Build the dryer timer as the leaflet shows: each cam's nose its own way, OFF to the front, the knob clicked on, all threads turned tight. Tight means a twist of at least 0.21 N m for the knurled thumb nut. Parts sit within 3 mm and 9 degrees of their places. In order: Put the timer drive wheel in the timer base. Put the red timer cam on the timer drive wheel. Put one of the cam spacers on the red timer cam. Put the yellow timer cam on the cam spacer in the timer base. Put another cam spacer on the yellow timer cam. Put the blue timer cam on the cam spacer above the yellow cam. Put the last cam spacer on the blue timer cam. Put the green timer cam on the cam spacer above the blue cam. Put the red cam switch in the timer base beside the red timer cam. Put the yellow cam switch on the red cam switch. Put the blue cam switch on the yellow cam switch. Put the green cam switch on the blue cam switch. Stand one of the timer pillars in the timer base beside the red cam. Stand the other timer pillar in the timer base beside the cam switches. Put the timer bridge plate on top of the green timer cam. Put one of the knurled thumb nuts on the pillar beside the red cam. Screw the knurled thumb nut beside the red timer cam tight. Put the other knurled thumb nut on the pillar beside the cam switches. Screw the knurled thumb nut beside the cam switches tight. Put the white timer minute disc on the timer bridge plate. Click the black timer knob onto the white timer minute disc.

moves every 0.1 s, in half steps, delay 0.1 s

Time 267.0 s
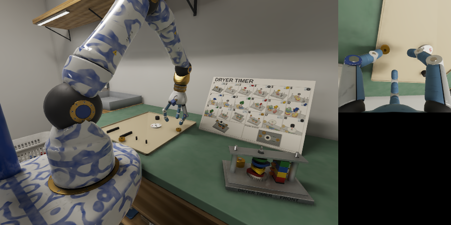C516 R508565435489599508443487581056t500465646i532518647m468518647e481454375

R512508488484576492500t500501500i498499500m502499500
R512508490486572492500t500505499i492496498m508496498
R510508492490558492500t500503500i497498500m503498500e474502522
R506506494494542494500t500503499i496498499m504498499e478502516
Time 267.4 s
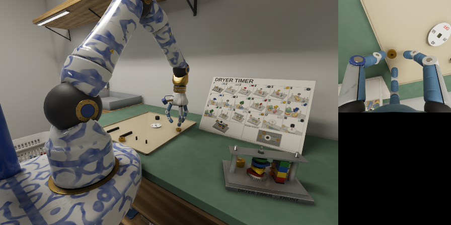C516 R511566433496600502487498599043t500470646i525515646m475515646e476454378

R504502496496526496500t500507498i491495497m509495497
R504502496498516498500t500499500i500500501m500500501
Rt500503500i495497499m505497499
R500502500500502500500t500498502i503502502m497502502
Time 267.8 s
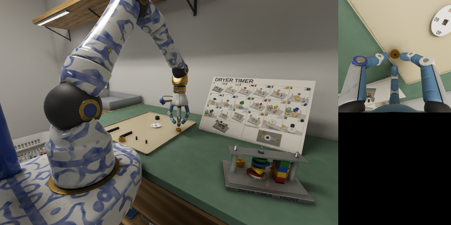C516 R512567432499600500506500600033t500474645i521512646m479512646e473454381

Rt500502500i497498499m503498499
Rt500499501i503502501m497502501
hold
hold
R498508500
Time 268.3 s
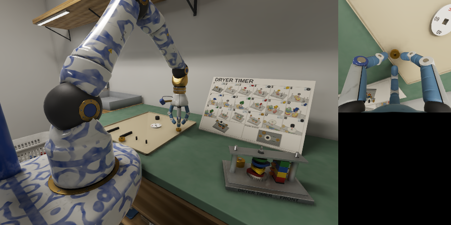C516 R512567432499600500506500600034t500474646i521513646m479512646e473454381

R496518500500500498500
R496526500
R498528500
R500526500
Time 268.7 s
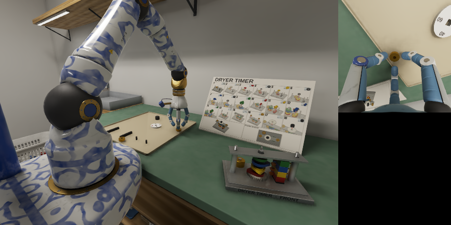C516 R511571432500600500506500600037t500474647i523513646m477513646e474455382

R500520500
R500510500
hold
hold
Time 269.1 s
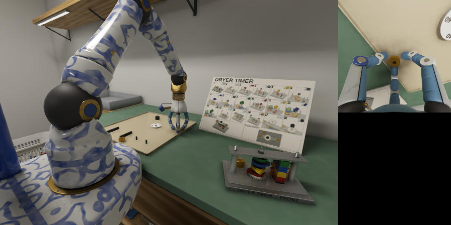C516 R511575432500600500506500600037t500474647i523513646m477513646e475457384

Rt500503500i498499500m502499500
Rt500505500i496498500m504498500
Rt500505500
Rt500505500i496498500m504498500
Rt500505500i496498500m504498500
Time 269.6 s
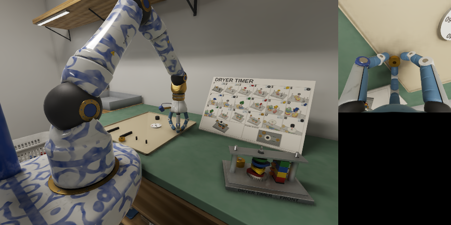C516 R511575432500600500506500600030t500478647i520512646m480512646e475457384

Rt500505500i496498500m504497500
Rt500499500i496497500m499500500
Rt500503499i498498499m503498499
Rt500506497i494496497m507495496
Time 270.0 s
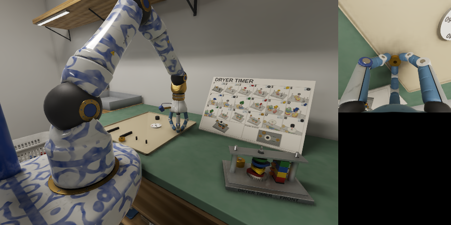C516 R511575432500600500506500600025t500480647i517510647m481511647e475457384

Rt500508497m509495496
Ri494496497
hold
hold
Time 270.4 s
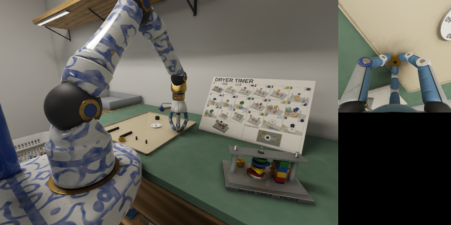C516 R511575432500600500506500600022t500482647i516509646m483511646e475457384

R500486500t500505498i494497497m507495497
R502472496500498500500m506495497
R510460478500492500500i495498498
R517454458500484500500m505496498
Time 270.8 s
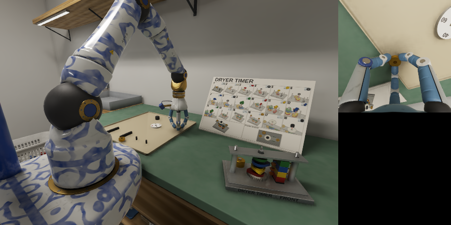C516 R512570430500600500504500600023t500482647i516510646m482511646e474454380

R529460435500472500500t500504498
R539470415498464500500
R540474407498462500500t500505498i495497497m507495497
R540474405498460500500i494497497
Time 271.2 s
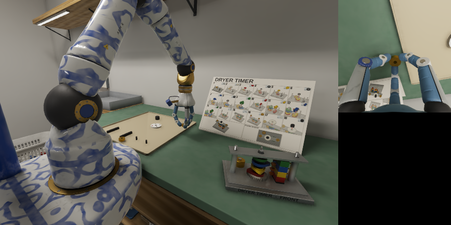C516 R520562413500600500479500598023t500482647i516510646m482511647e475448368

R540474403498458500500t500506498
R540476403498458500500
R542476403498460500500
R542474405498460500500
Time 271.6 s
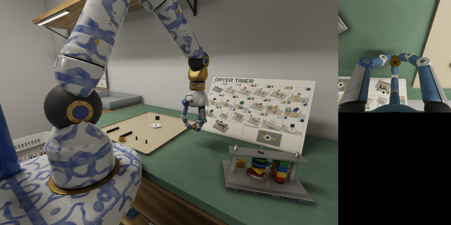C516 R528558395500600500453500588023t500482647i516510646m482511647e475445359

R540474405500460500500
R540474405500460500500
R542474405498460498500
R540474407498460498500
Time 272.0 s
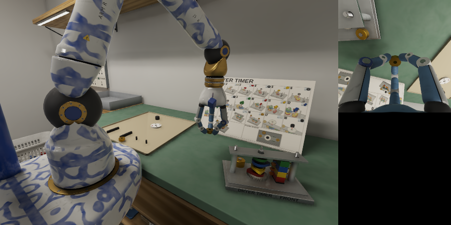C516 R538551371500600500426500567023t500482647i516510646m482511647e475442347

R538476411498460500500
R537478415498464500500
R531484433498472500500
R519492454498480500500
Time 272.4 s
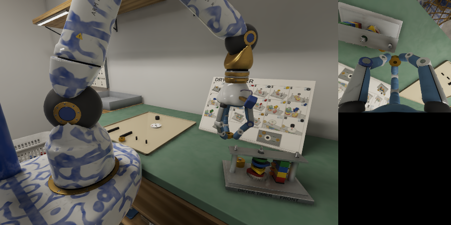C516 R545547354500600500412500547023t500482647i516510646m482511647e476442343

R512500474498488498500t500505498i496498498m506496497
R504508488t500504499i497498499m505497498
R500508498500498500500
R500506500t500504498
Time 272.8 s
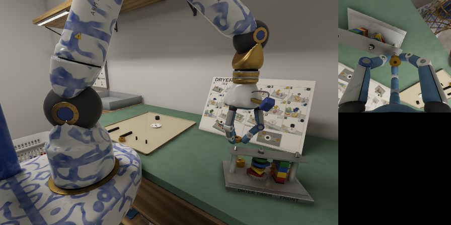C516 R547547349500600499409500540023t500482647i517510646m482511647e477442341

Ri496498498
hold
hold
hold
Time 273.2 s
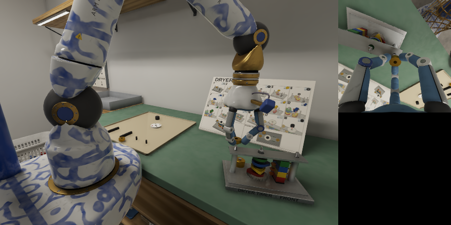C516 R547548349500600500408500540023t500482647i517510646m482511647e478443341

hold
R502504502
R504508502
R502512500
R500514500
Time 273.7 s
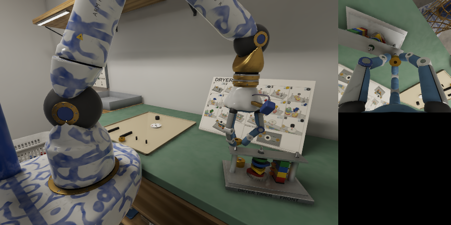C516 R548549350500600500408500540023t500482647i517510646m482511647e479443342

R500514500
R500512500
R500508500
hold
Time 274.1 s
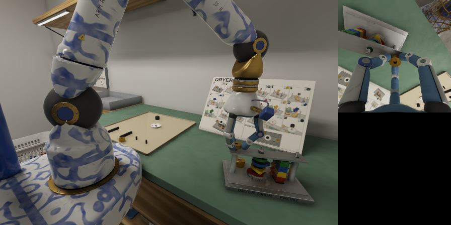C516 R548552350500600500408500540023t500482647i517510646m483511647e480444342

Ri495498498m506496497
Rt500505498i494498498m506495497
R500502500500508500500t500507497i492497497m508494496
R500502500500550500500t500510495i487494494m512492494
R500502500500594500500t500511495m513491493
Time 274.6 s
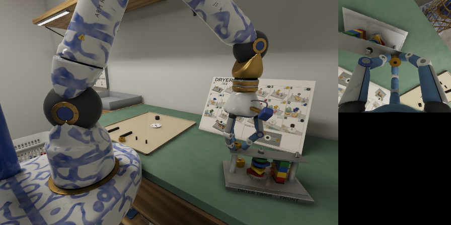C516 R548552350500600500412500547022t500482646i516510646m483511646e480444342

R498502500500614500500i487494494
R498502500500620500500
R500500500502618500500
R500500500502618500500
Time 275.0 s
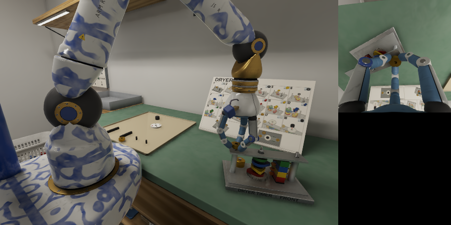C516 R547552349500600499477501597021t500483646i516509646m484511646e480444345

R500502500500618500500
R500502502500618500500i486496494
R500502502500620500500e498502524
R500502500500618500500
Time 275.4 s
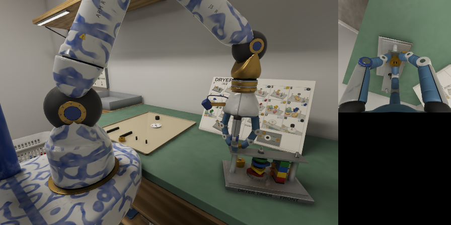C516 R547552349500600500562500578021t500483646i517509646m484511646e479444348

R500502500502618500500
R500502500502618500500i485497494m511489494
R502502500500618500500
R502502500500618500500
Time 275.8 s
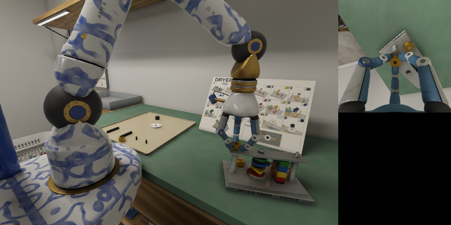C516 R547552350500600500600500501021t500483646i516509646m484511646e479444352

R500502500500618500500
R500502500500618500500e501510532
R500502498500618500500
R500502498500620500500
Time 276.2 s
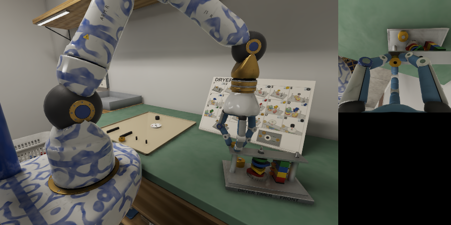C516 R547552350500600499554499416021t500483646i516510646m483510646e479446360

R500502498502618500500
R500502498502618500500
R500502498500620502500
R500502500500618502500e503522550
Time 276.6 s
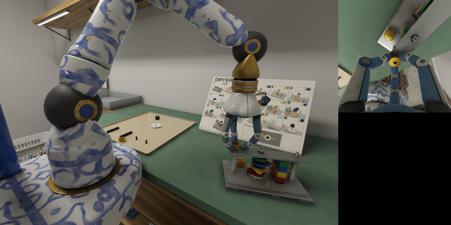C516 R548552350500600500468500405021t500483646i516509646m483510646e479449367

R498502500500618500500
R498504500500618500500
R498504500500616502500
R498502500500610502500t500508497i489497495m510493495
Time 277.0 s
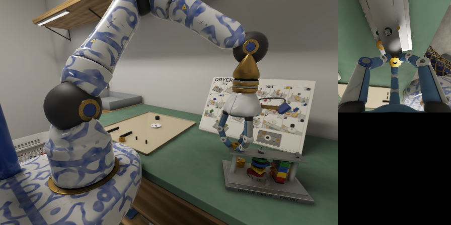C516 R548552350500600500406500466021t500483646i516509646m483510646e480455377

R498502502500570500500t500503499i496499499m504498499
R498504502500524500500t500499500i501500500m500501500
Rt500499500i501501500m499500500
R500502502500492500500t500498500i501502500m498500500
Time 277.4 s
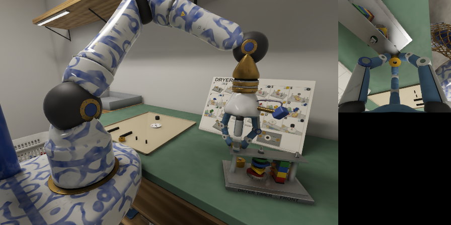C516 R548553350500600500400500496025t500481647i518510646m482511646e480457381

R500500502500450500500i501502500m497501500
R498500502500406500500t500494500i504503500m495502500
R500498502500386500500i504502500m497502500
R500498500500382500500
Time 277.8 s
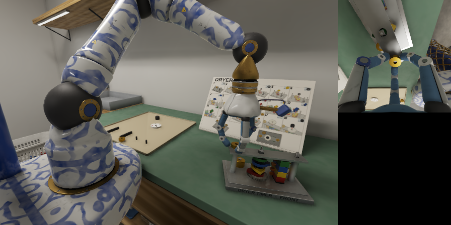C516 R548553350500600500413500450032t500477647i520512646m479512646e480454377

R500498500500384500500
R498498500500384500500
R498498500500382498500
R498498500500384498500
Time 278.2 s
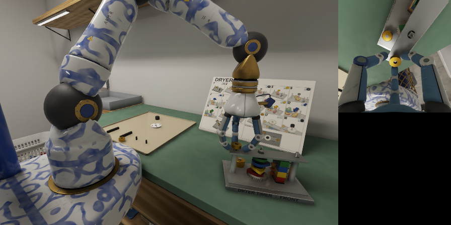C516 R547553350499600500485499401036t500474647i522513646m478513646e479449367

R498498498500382500500
R498500498500382500500
R500500498500382500500
R500498498500382500500
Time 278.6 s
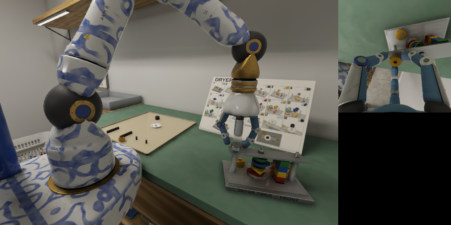C516 R547552350500600500576500435036t500474647i522513646m478513646e479445357

R500498498500384500500
R500500498498384500500
R500500500498386500500
R500498500500382500500
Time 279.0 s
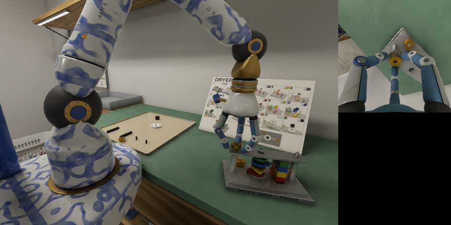C516 R547552350500600499598500518036t500474647i522513646m478513646e479444352

R500498498500382500500
R500498498500382500500
R500498500500382502500
R502500500498384500500
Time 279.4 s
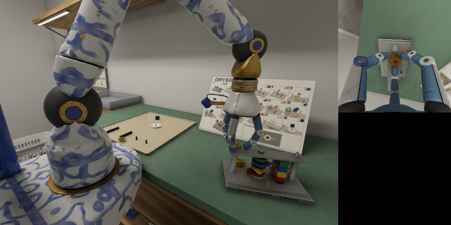C516 R547552349500600500556500583036t500474647i522513646m478513646e479444348

R502500500500384500500
R502498500500382500500
R502498500500384500500
R500498500500382500500
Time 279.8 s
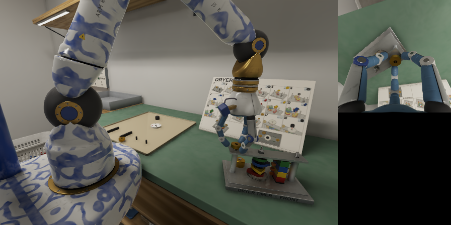C516 R548552350500600500461500592036t500474647i522513646m478513646e480444344

R500500500498382500500
R500500502500390500500t500503500i498499500m502499500
R500500502500432500500t500505500i496498500m504497500
Rt500505500
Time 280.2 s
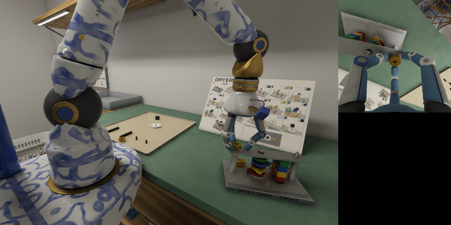C516 R548552350499600500410500544033t500476647i522513646m479513646e480444342

Rt500505500i496498500m504497500
Rt500505500i496498500m502499500
R500500500500500500500t500505500i496497500m500501500
Rt500501499i500499499m502499499
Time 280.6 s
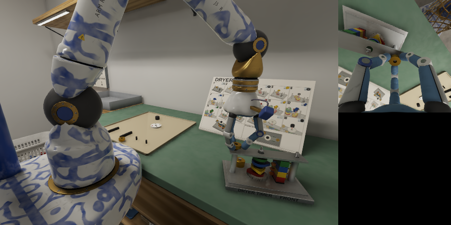C516 R548552350500600499408500540025t500481647i518511647m481511647e480444342

R500500500500508500500t500505497i495497497m508495497
R500500498500550500500t500508496i491494495m512493495
R500500498500594500500
R498498498500614500500i490495496
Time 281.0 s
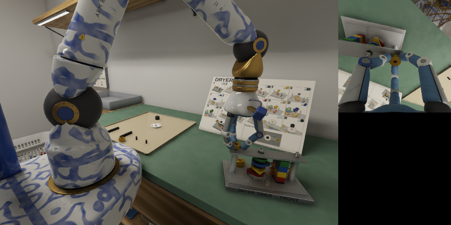C516 R548552350500600499422500562022t500482646i517510646m483510646e480444342

R498498498500618500500t500509496i488495494m511493494
R498500498500618500500t500510496i487494494m512492494
R498500500502618500500t500510495i486493493m513491493e496502522
R498498500500618500500
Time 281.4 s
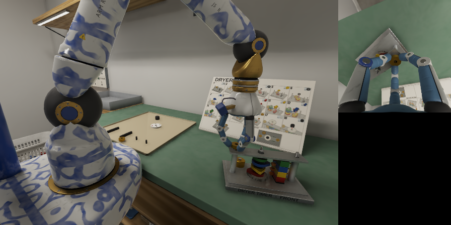C516 R547552349500600500500500600022t500483646i517510646m483510646e480444345

R498498500500618500500
R498500500500618500500
R498498500500616500500
R500498502500618500500
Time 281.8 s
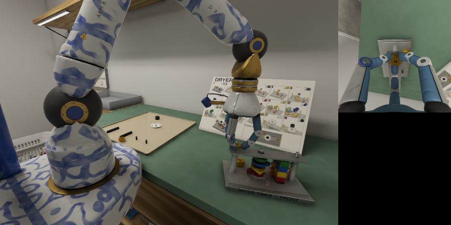C516 R547552350500600499584501554021t500483646i517510646m483510646e479444350

R500500502500618500500
R500500502500616500500
R500498502502618500500
R500498502502618500500
